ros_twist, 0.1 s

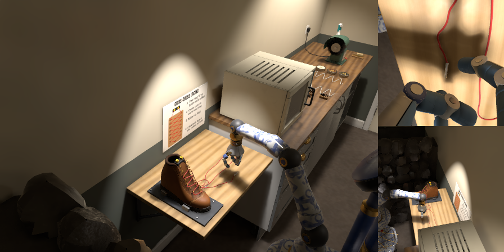R 532 -237 889, -6 0 -100, 74 -68 -4, 45, tips 0 29 102, 27 16 147, -28 16 147. Base. Camera 121 1125 2038, 38 -75 -54, -87 -48 5

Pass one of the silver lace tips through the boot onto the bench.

twist: {linear: {x: 0.004, y: -0.027, z: -0.014}, angular: {x: 0.12, y: 0.06, z: 1.74}}
gripper: {position: 0.046}
thumb: {thumb_x: 0.000, thumb_y: 0.000, thumb_z: 0.000}
index: {index_x: 0.000, index_y: 0.000, index_z: 0.000}
middle: {middle_x: 0.000, middle_y: 0.000, middle_z: 0.000}
cmd_vel: {linear: {x: 0.000, y: 0.000}, angular: {z: 0.00}}
